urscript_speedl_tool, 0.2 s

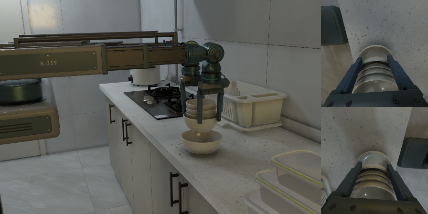R 165 342 1132, -2 100 7, -94 1 -33, 64. L 119 342 1258, 3 100 -9, 94 0 35, 64. Camera 489, -1 25 97, 100 3 0

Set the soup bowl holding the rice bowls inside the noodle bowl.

speedl(in_tool([0.020, 0.001, 0.057, 0.00, 0.07, 0.01]), a=5) # right
rq_move(51) # right
speedl(in_tool([0.022, 0.002, 0.057, 0.00, 0.06, -0.04]), a=5) # left
rq_move(51) # left
